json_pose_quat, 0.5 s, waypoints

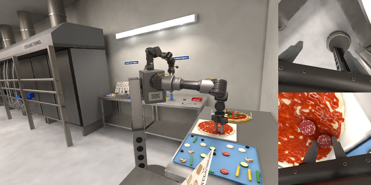R 523 -297 44, 0 0 -100, 34 -94 0, 37. L 378 415 411, 0 0 -100, 0 -100 0, 110. Base. Camera -178 -1303 624, 8 98 -20, 99 -10 -8
{"right": {"position": [0.523, -0.297, 0.044], "rotation": [0.001, 0.985, 0.173, -0.001], "gripper": 0.037}, "left": {"position": [0.378, 0.415, 0.411], "rotation": [0.000, 1.000, 0.000, 0.000], "gripper": 0.110}, "base": [0.000, 0.000, 0.000]}

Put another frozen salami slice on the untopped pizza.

{"right": {"position": [0.524, -0.296, 0.037], "gripper": 0.046}}
